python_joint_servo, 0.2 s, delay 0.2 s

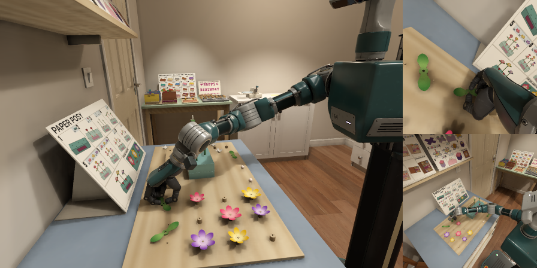R joints 67 -1 -73 64 33 -72 56, 650 161 6, -1 0 -100, 99 15 -1, 2, tips 18 33 106, 19 58 108, 6 43 71, -10 40 63, -21 39 57. Torso joints 616. Base. Camera 490 691 404, 7 -94 -32, -100 -7 -3
arm.servo_j([1.171, -0.018, -1.281, 1.115, 0.568, -1.251, 0.972])
arm.gripper.move(0.002)
arm.move_thumb(0.018, 0.033, 0.106)
arm.move_index(0.019, 0.058, 0.108)
arm.move_middle(0.006, 0.043, 0.071)
arm.move_ring(-0.010, 0.040, 0.063)
arm.move_little(-0.021, 0.039, 0.057)
torso.move(0.616)
base.move(0.000, 0.000, 0.000)

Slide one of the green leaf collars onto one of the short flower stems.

arm.servo_j([1.176, -0.018, -1.277, 1.115, 0.572, -1.254, 0.968])
arm.gripper.move(0.000)
arm.move_thumb(0.017, 0.036, 0.105)
arm.move_index(0.019, 0.055, 0.106)
arm.move_middle(0.006, 0.043, 0.069)
arm.move_ring(-0.010, 0.041, 0.061)
arm.move_little(-0.021, 0.040, 0.055)
